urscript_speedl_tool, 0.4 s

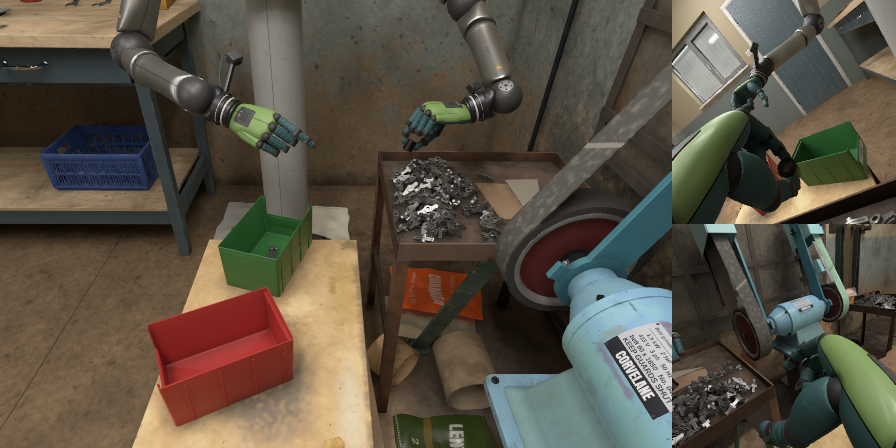R -67 372 797, 75 62 22, 49 -30 -82, 44, tips 15 7 124, 15 87 125, 6 43 74, -10 40 66, -21 39 59. L 182 426 920, -54 84 -5, 83 54 11, 9, tips 15 -30 124, 15 -62 125, 7 -45 63, -10 -42 56, -22 -42 51. Camera 746, 1 59 81, 100 -1 0

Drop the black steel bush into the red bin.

speedl(in_tool([0.041, 0.059, 0.049, 0.01, 0.08, -0.08]), a=5) # right
rq_move(139) # right
set_thumb([0.000, 0.000, 0.000]) # right
set_index([0.000, 0.000, 0.000]) # right
set_middle([0.000, 0.000, 0.000]) # right
set_ring([0.000, 0.000, 0.000]) # right
set_little([0.000, 0.000, 0.000]) # right
speedl(in_tool([-0.135, -0.218, 0.089, 0.53, -0.31, 0.00]), a=5) # left
rq_move(255) # left
set_thumb([0.000, 0.000, 0.000]) # left
set_index([0.000, 0.000, 0.000]) # left
set_middle([0.000, 0.000, 0.000]) # left
set_ring([0.000, 0.000, 0.000]) # left
set_little([0.000, 0.000, 0.000]) # left
